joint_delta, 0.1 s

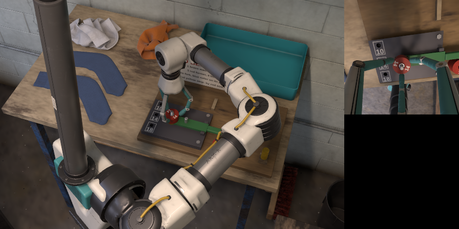R joints 109 4 -100 89 -77 82 1, 445 151 83, 0 -1 -100, -14 -99 1, 46, tips 0 -29 199, 25 15 200, -26 15 200. Torso joints 273. Camera -170 -567 1330, 39 46 -80, 75 -66 -1

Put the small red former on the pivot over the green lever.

R524505505500521513471505t500497500i502501500m498502500
